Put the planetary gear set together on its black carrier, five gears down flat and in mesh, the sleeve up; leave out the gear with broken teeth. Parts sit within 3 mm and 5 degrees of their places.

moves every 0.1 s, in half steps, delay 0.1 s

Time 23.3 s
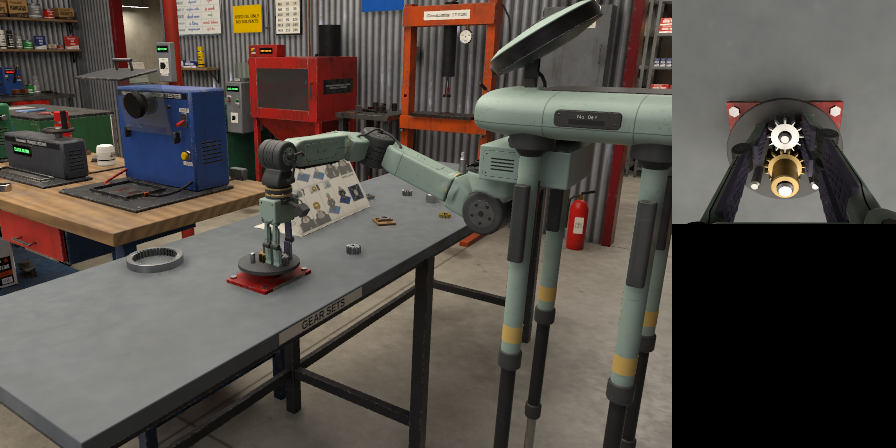C518 R464624572500600500439500421038e525569638

hold
hold
R500498500
R500484500
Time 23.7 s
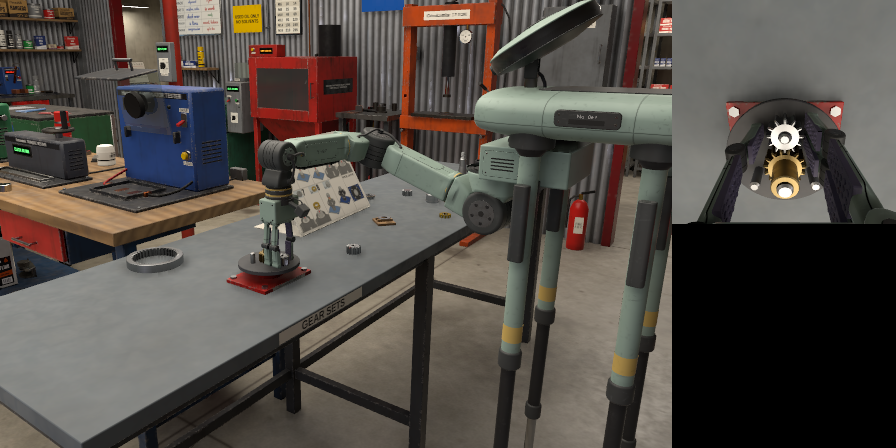C518 R464624572500600500439500421047e525569638

R502466500500500500507
R506444504
R513432513
R530446532
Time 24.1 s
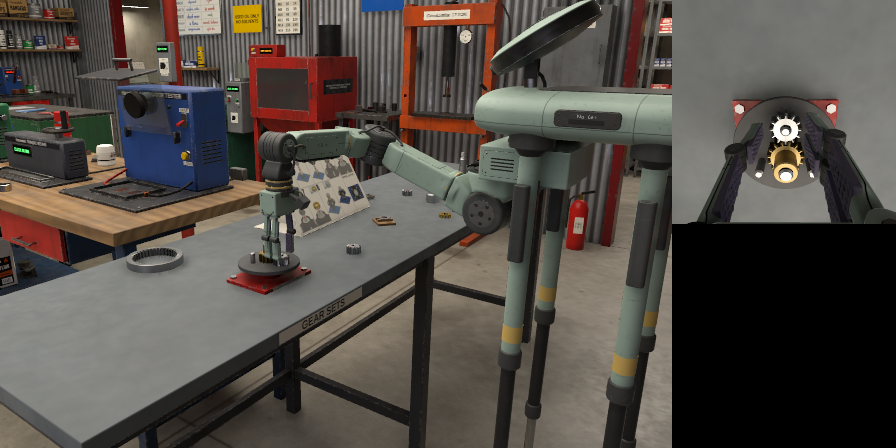C518 R465617572500600500439500421050e526566638

R547472553
R562496570
R571506582500502500500
R575510584
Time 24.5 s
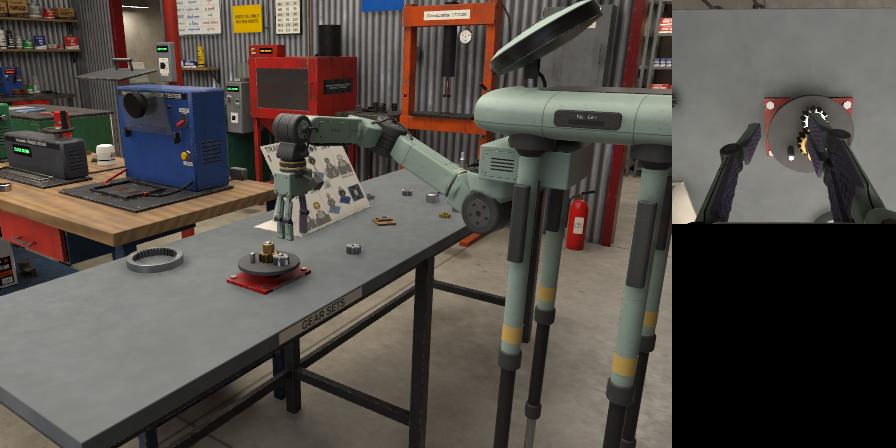C518 R476610585499600500439500421054e540563651

R579510586500502498500
R577510584
R577510586500502498500e595512557
R575510586
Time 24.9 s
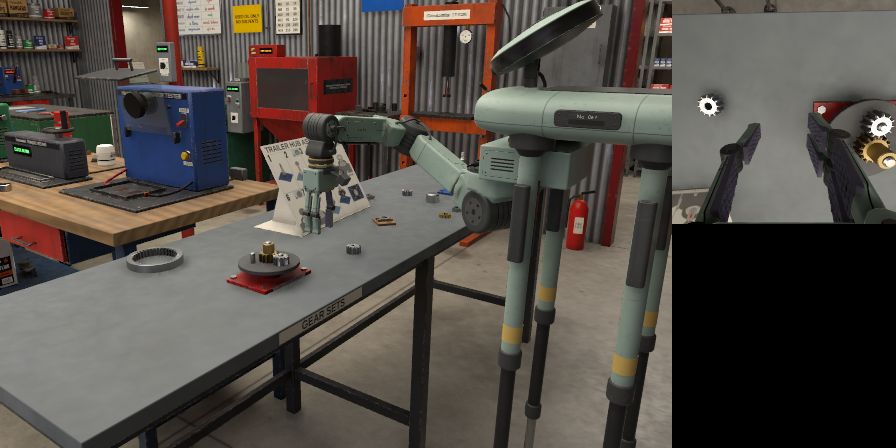C518 R490612600499600500438499422054e555565663

R577514586
R566528572500502498500
R554540561
R534546538
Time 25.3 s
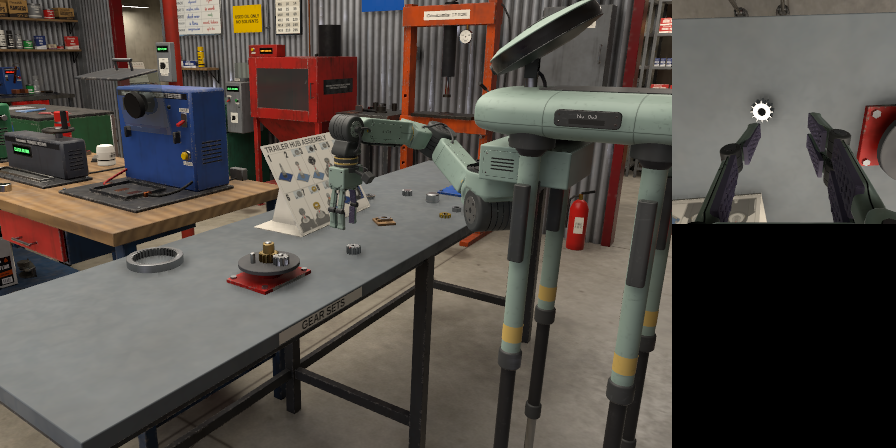C518 R507616619499600500437499423054e580573674

R517542517
R504526504
hold
hold
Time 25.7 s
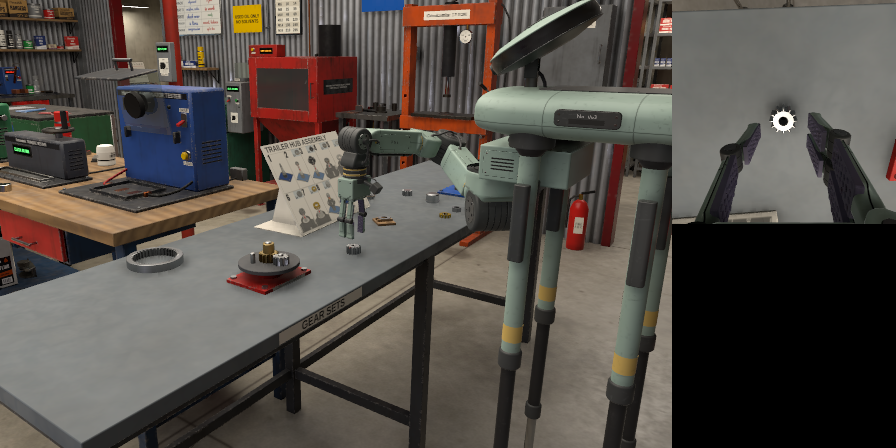C518 R511623623500600500437499423054e583576676

hold
R500514502
R498530502
R498540502
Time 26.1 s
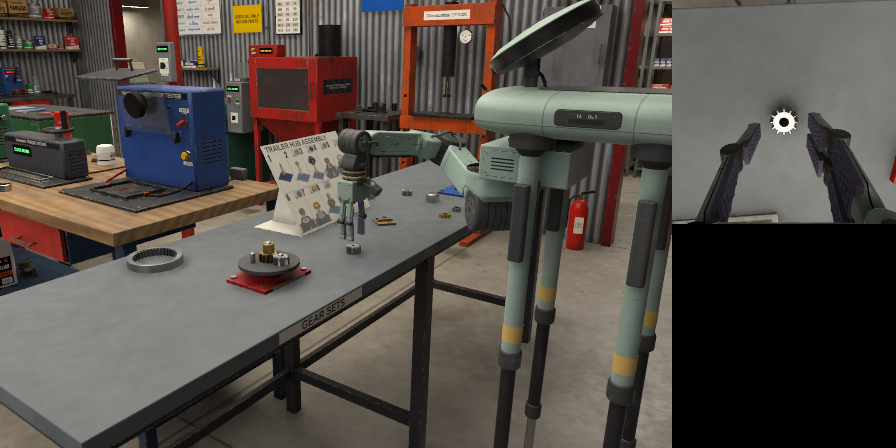C518 R511625623500600500436500423054e583577676

R500544500500500500475
R502538500
R500530500
R500518500
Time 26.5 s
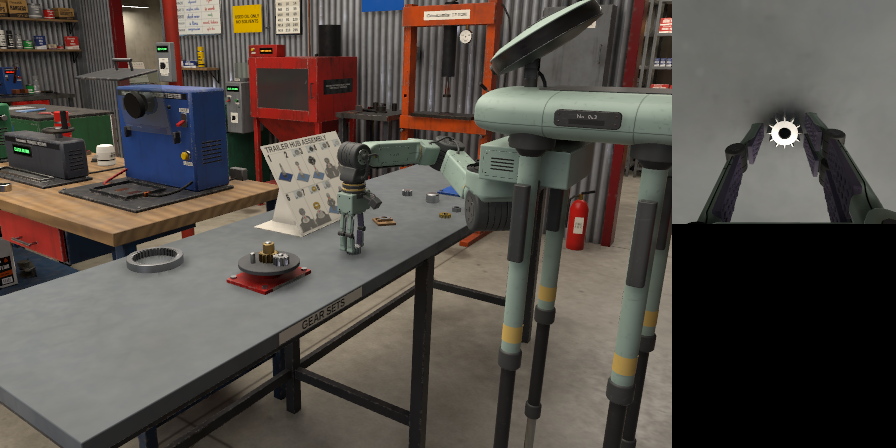C518 R511634623500600500436500423039e583581677

hold
hold
R500486500
R500466498
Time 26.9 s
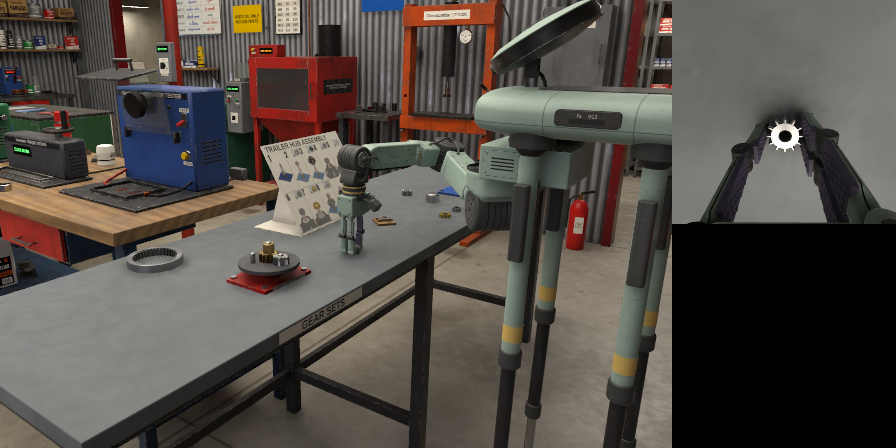C518 R511635623500600500436500423038e583582677

R496432496500502500500
R490406493500506500500
R471400482500516500500
R452414469502526500500e448430465
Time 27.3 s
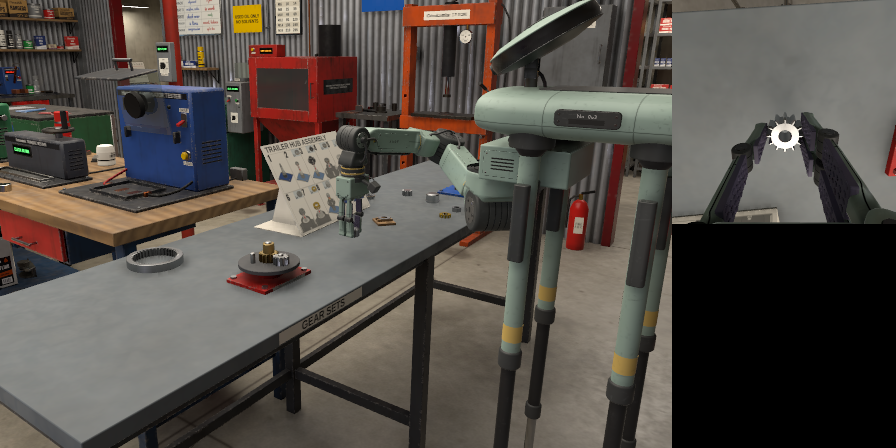C518 R508617621499600500432499426038e580572674

R429440454502538498500e427432456
R417464445500546500500e415450453
R408482439500550502500e401486456
R406494439500552502500e401498452
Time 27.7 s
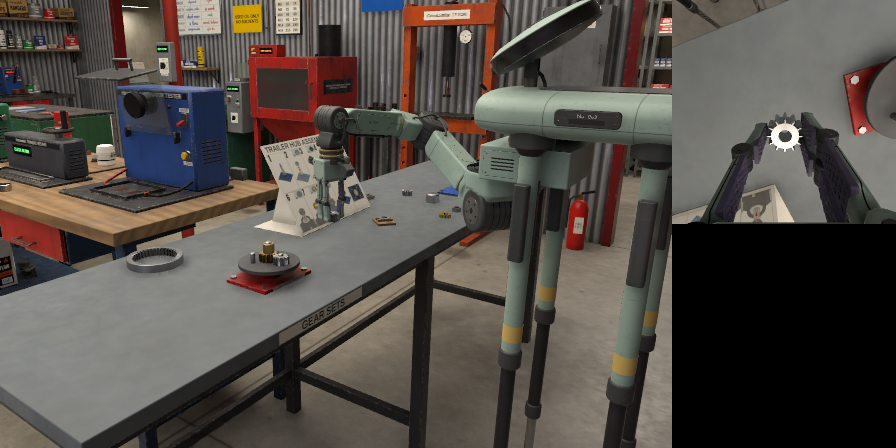C518 R491607610501600500413501452038e561562664

R406502439500552502500e407496445
R404500437500552502500e404508441
R406502437500552504500e408512437
R410506441500550502500
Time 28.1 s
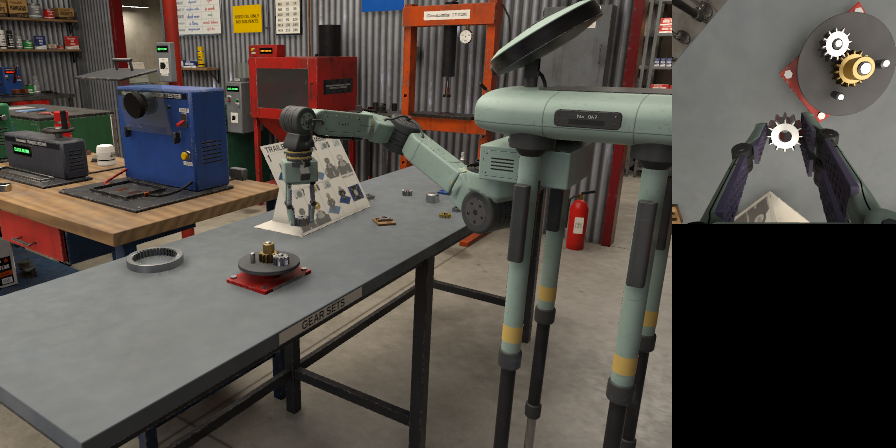C518 R473607599501600500402501483038e545562655

R423512450500544502500
R442520463500532502500
R467532480500518504500
R488534493
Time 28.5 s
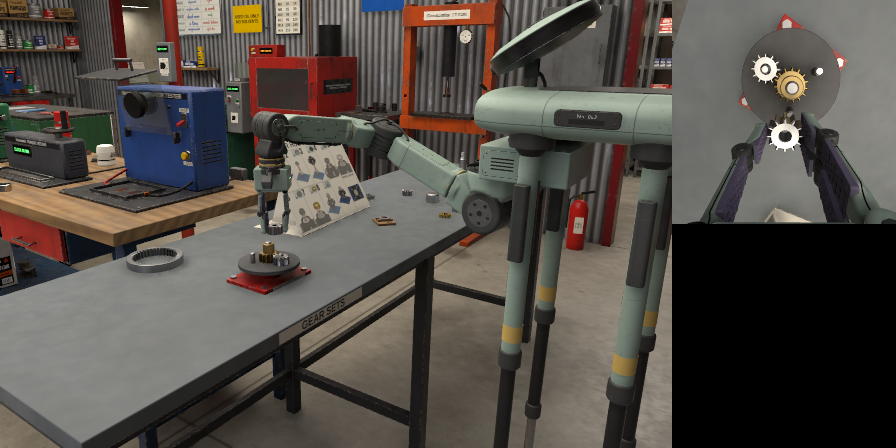C518 R459610589501600500401501511038e531563642

R496526500500502502500
hold
hold
hold
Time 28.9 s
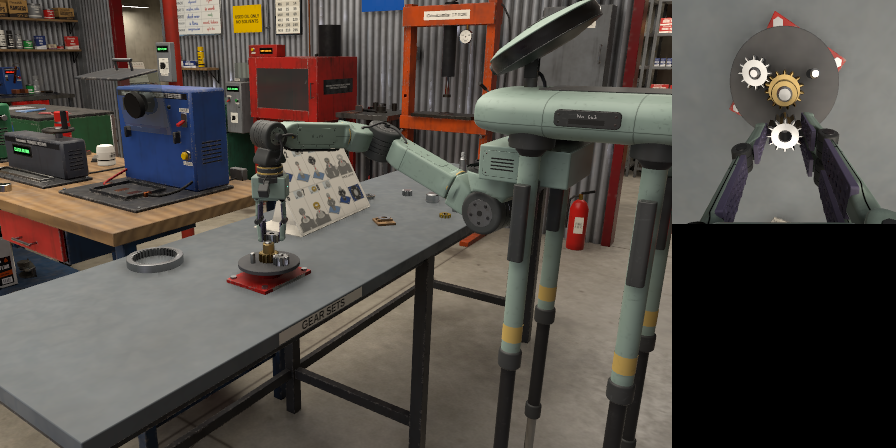C518 R458614589500600500401500513038e530565642

R502502498
R502506496500498500500
R502508496
R500510498
R500510500
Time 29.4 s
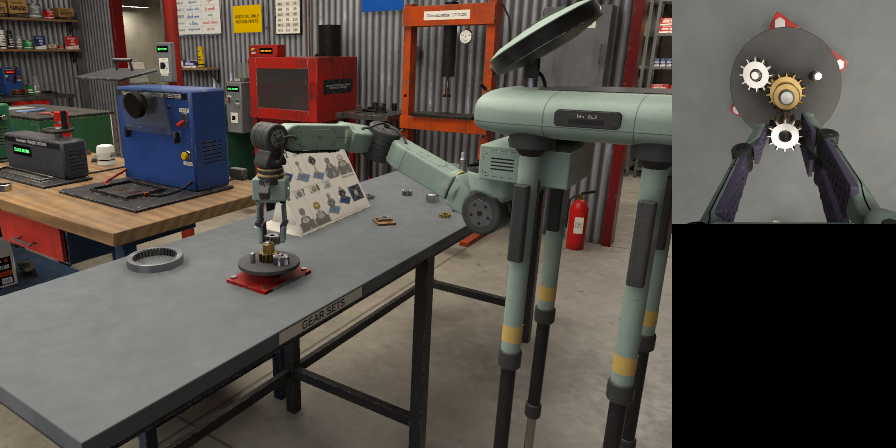C518 R458616588500600501401500512038e530566642

R500512500
R500512502
R500512500
R502514500
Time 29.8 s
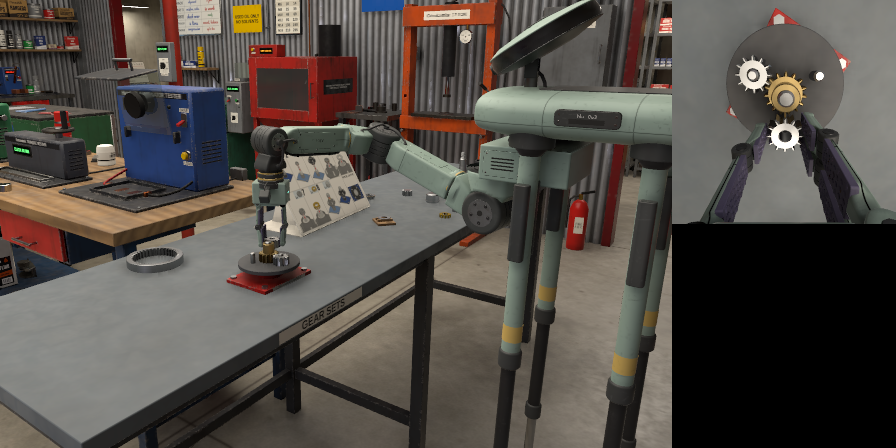C518 R458619588500600501401500512038e530567643

R502512500
R502510500
R502510500
R502510500
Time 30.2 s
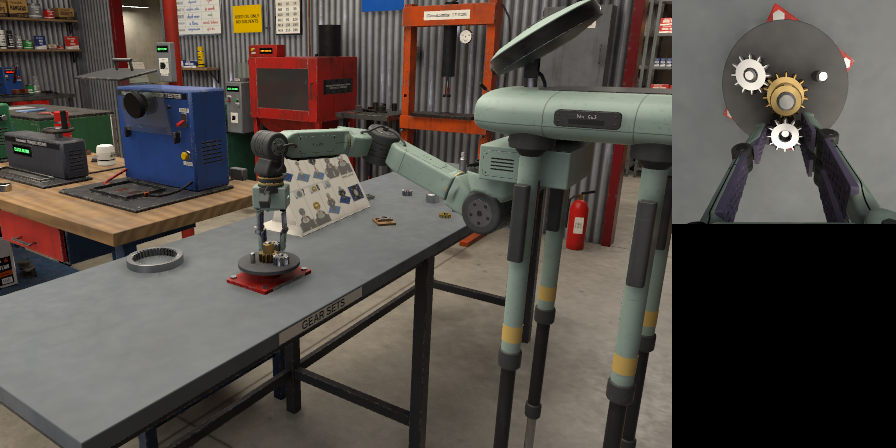C518 R458621588499600501401499512038e529568643

R502510500
R502510500
R502510500
hold
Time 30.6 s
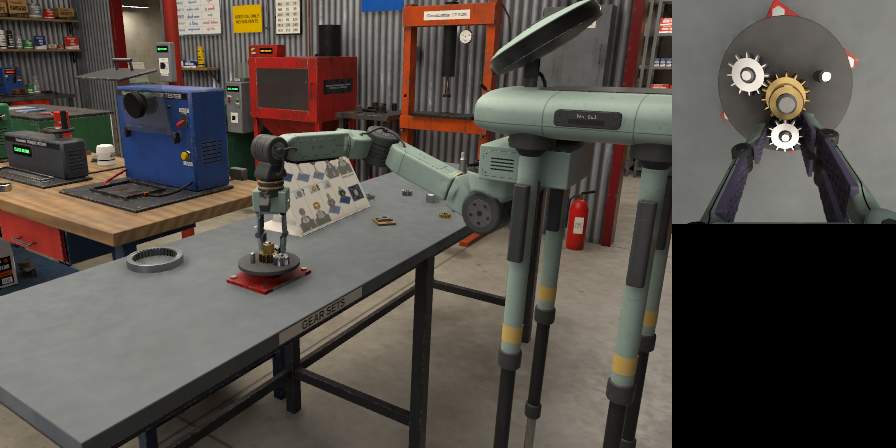C518 R458623588499600500401499512038e529569643

hold
R500498500500500500500
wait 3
R500500500500500500510
R500500500500500500509
hold
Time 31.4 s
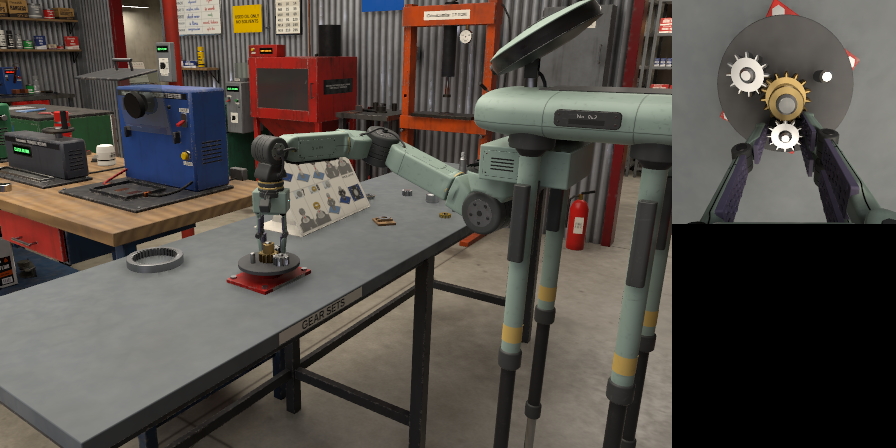C518 R458623588499600500401499512042e529569643

hold
R500496500
R500482500
R502464502500500498507
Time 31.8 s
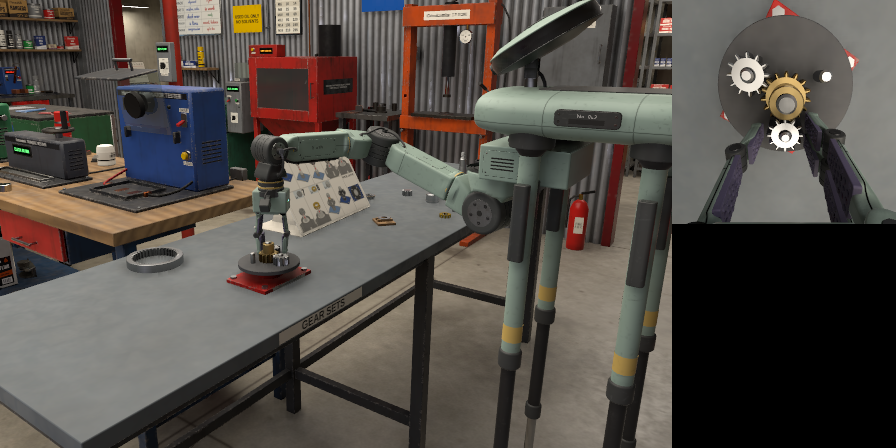C518 R458623588500600500401499512047e529569643

R508442506
R519434515500502500500
R540450534500506500500
R557476551500510500500
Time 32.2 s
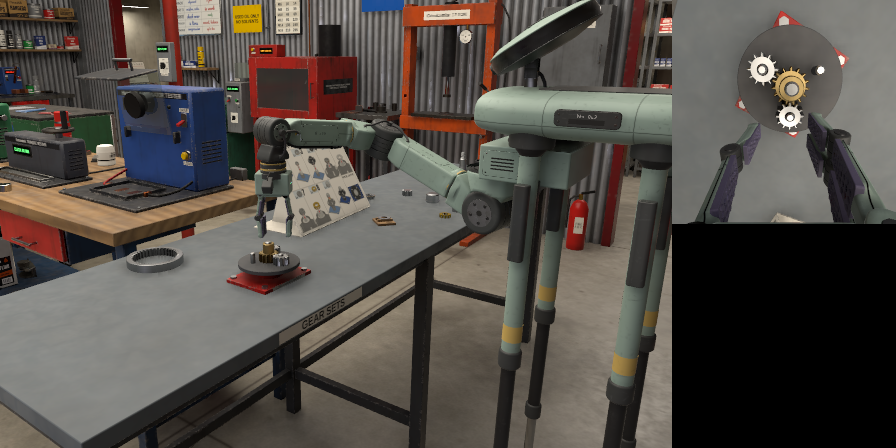C518 R462610592500600500401500514054e534563645

R574494566500514500500
R580502569500514498500
R587504575500514498500
R584506573500514498500
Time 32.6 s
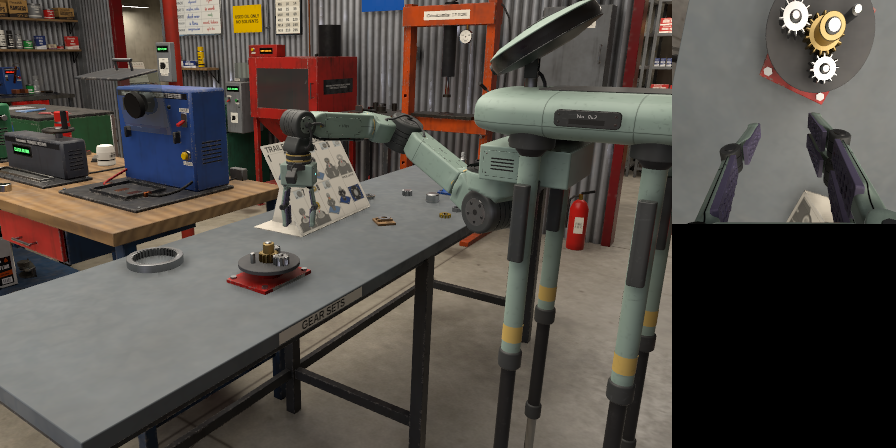C518 R476609604499600500402499522054e547562655

R585506575500516498500
R585504575500516498500
R587504575500514498500
R587506575500514498500
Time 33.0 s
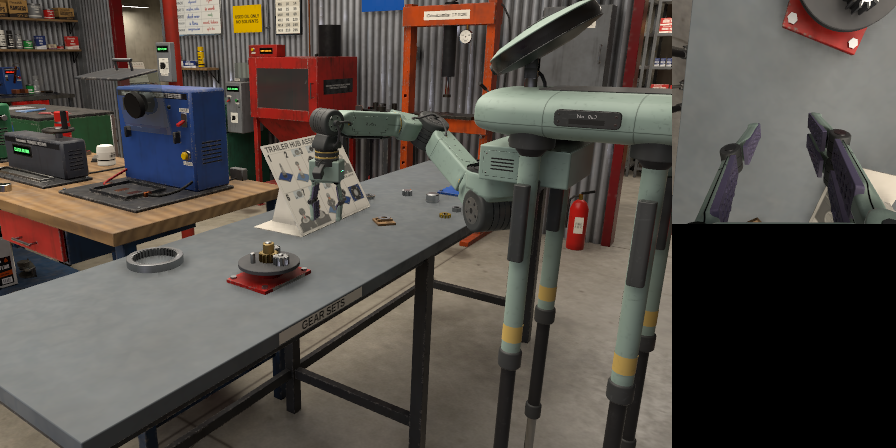C518 R494610620499600501405499533054e567562667

R586506573500516498500
R584506571500516498500
R584506573500514498500
R585504577500514498500
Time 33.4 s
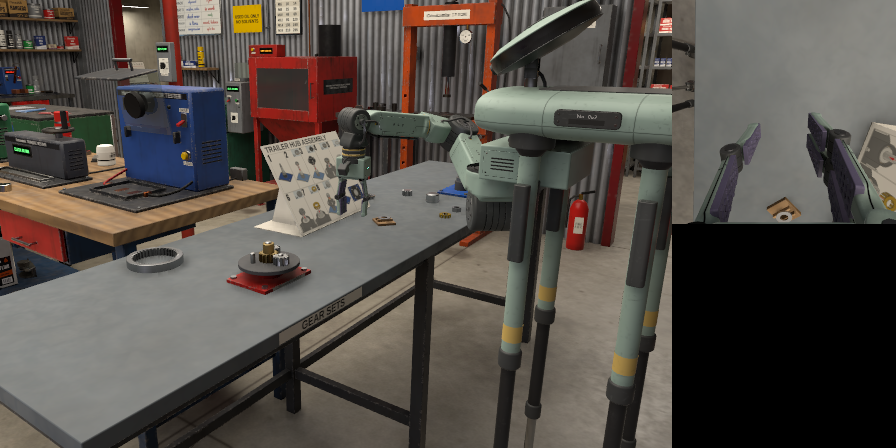C518 R515612637499600500410499544054e596567673

R585504577500514498500
R584506573500514498500
R585506575500516498500
R585504575500516498500e601512474
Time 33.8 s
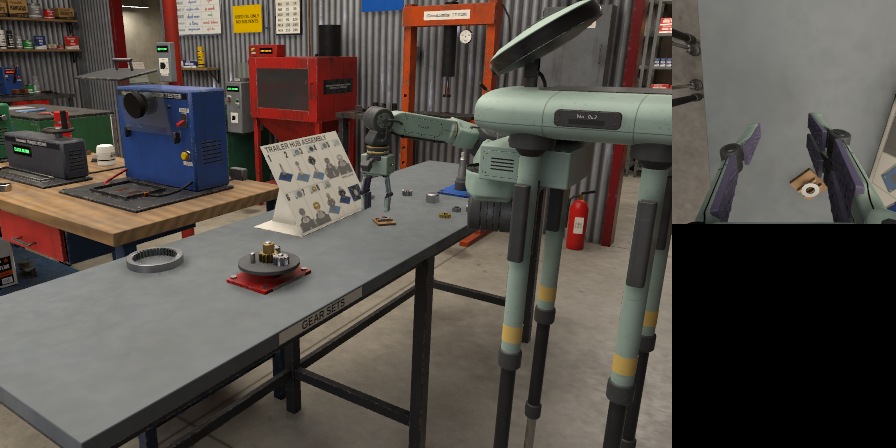C518 R531612651499600500415499552054e613571673

R584504573500514498500e602488458
R586504573500514498500e594494456
R582504571500514500500e582502457
R582506573502514500500e575490450
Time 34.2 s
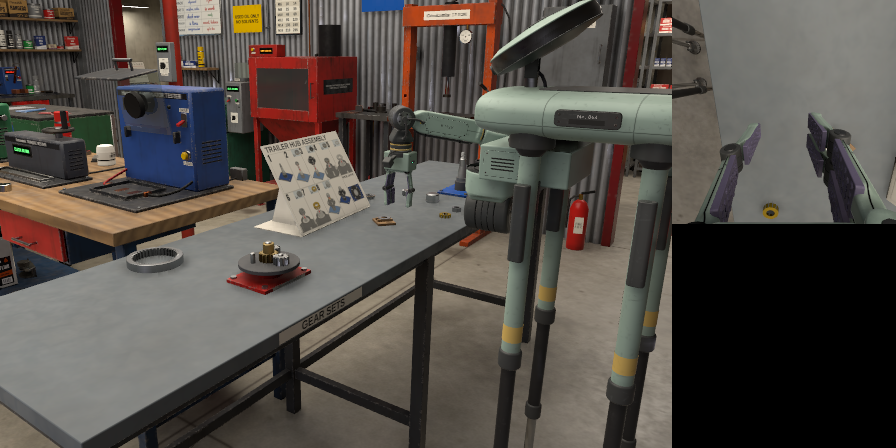C518 R551613668499600499422500562054e639573663

R585504575502514498500e567492452
R585502575502516498500e558506461
R582504573500516500500
R584506573500514500500e540508468
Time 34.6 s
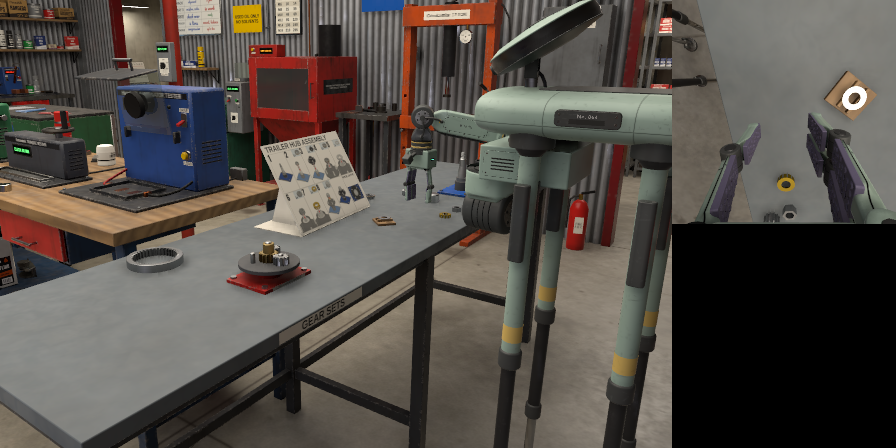C518 R567614682500600500428500570054e649573656

R584506573500514498500e536484460
R582504571502514498500e528486466
R584502573502514498500e523500477
R585504575502514500500e517508485
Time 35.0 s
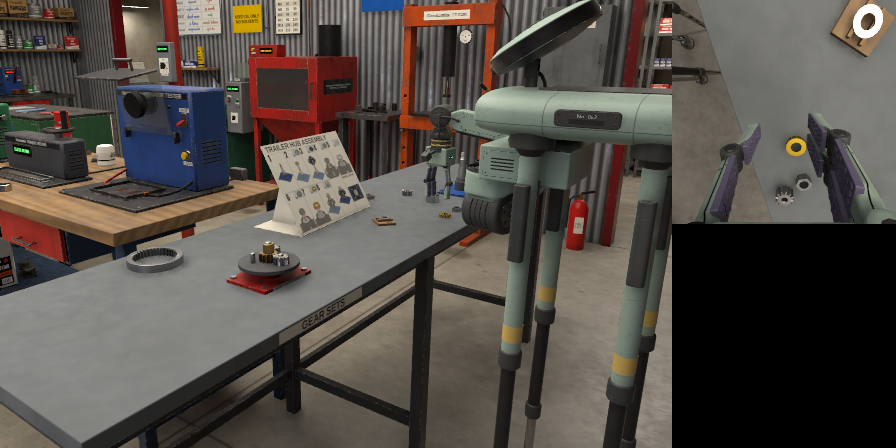C518 R587615700500600499437500577054e658573648

R585504575502516500500
R585506575502516500500
R585504575502514498500
R582508573500514498500
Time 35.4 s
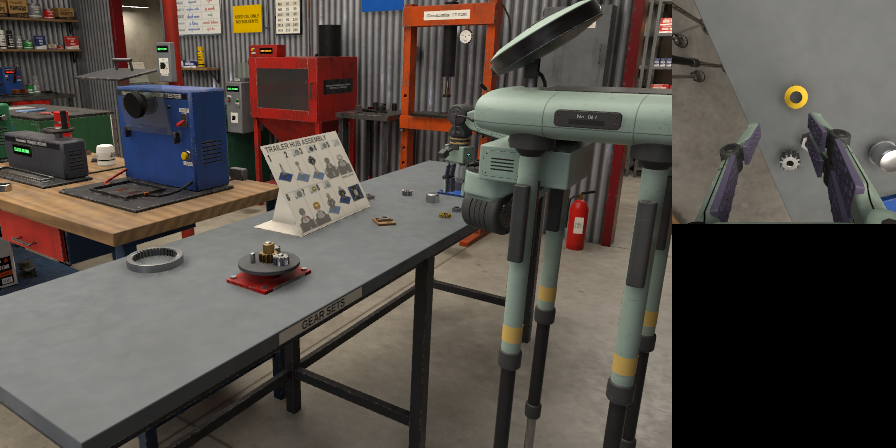C518 R603616714499600500445500583054e660575646

R572516566502512500500
R561526557502512500500
R538532536
R515530517502502498500
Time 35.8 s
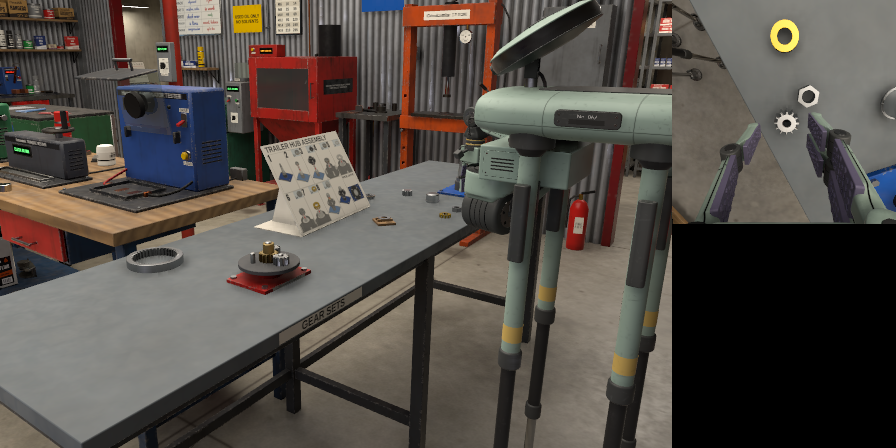C518 R619621727499600499453500588054e659578649

hold
hold
R498500500
hold
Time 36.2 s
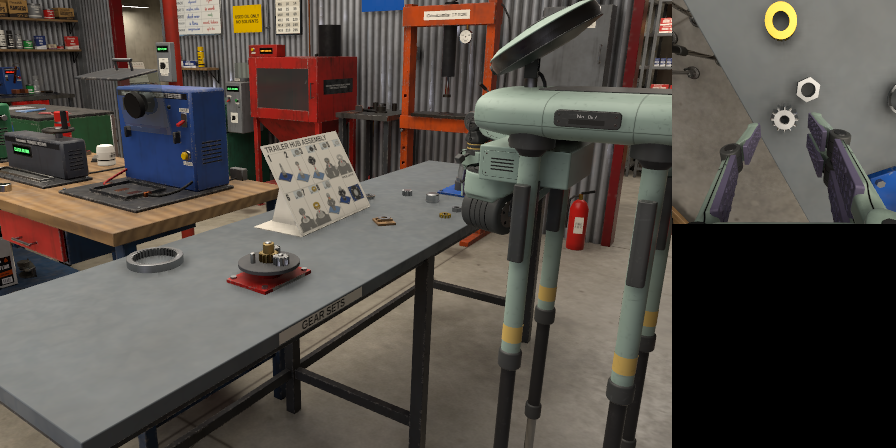C518 R619623728500600500453500588054e660579649

hold
R498516500
R498532500
R500542500
R500544500500500500475
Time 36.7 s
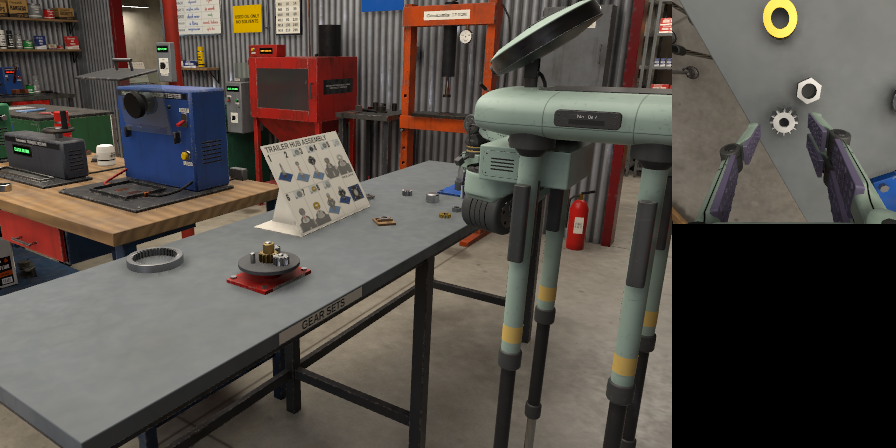C518 R619627728500600500453500588054e660582649

R498538500
R498534500
R500518500
hold
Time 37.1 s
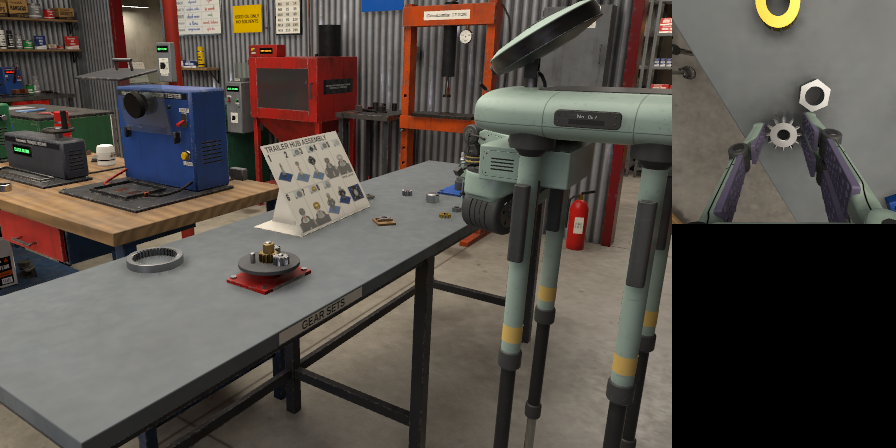C518 R619635728500600500453500588038e661585649

hold
R500488500
R500466500
R496430496
